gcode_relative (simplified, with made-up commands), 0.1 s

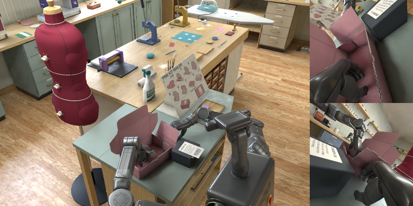R 510 -212 874, 22 47 -85, 46 72 52, 34, tips 15 22 124, 21 71 126, 4 72 125, -13 72 122, -27 75 109. L 551 9 859, 5 11 -99, -18 98 10, 25, tips 15 -26 124, 21 -65 125, 4 -68 126, -13 -68 122, -28 -70 109. Base. Camera -92 731 1920, 50 -65 -58, -80 -60 -2

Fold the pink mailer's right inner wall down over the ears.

T1 G91 G1 X-1.1 Y4.8 Z2.8 A-1.3 B-0.6 C1.7 S38.4
T1 M100 (thumb) -0.2 -1.9 0.6
T1 M100 (index) 0.0 1.0 0.0
T1 M100 (middle) 0.0 1.1 0.1
T1 M100 (ring) 0.0 1.0 0.0
T1 M100 (little) 0.0 1.1 0.0
T2 G91 G1 X0.0 Y0.0 Z0.0 A0.0 B0.0 C0.0 S32.3
